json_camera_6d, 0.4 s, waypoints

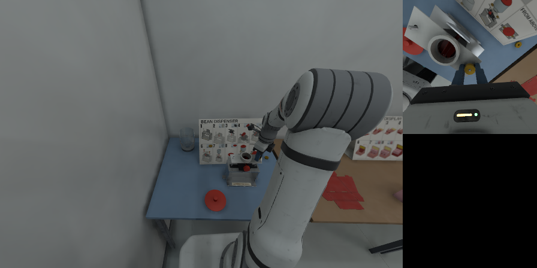R 300 122 705, 0 78 63, 72 -44 54, 24. Base. Camera 728, 0 -78 -63
{"arm": {"position": [0.300, 0.122, 0.705], "rotation": [-0.691, -0.454, 0.563, 0.723, -0.436, 0.535], "gripper": 0.024}, "base": [0.000, 0.000, 0.000]}

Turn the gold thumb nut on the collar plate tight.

{"arm": {"position": [0.300, 0.122, 0.705], "rotation": [0.227, -0.613, 0.757, 0.974, 0.142, -0.177], "gripper": 0.000}, "base": [0.000, 0.000, 0.000]}
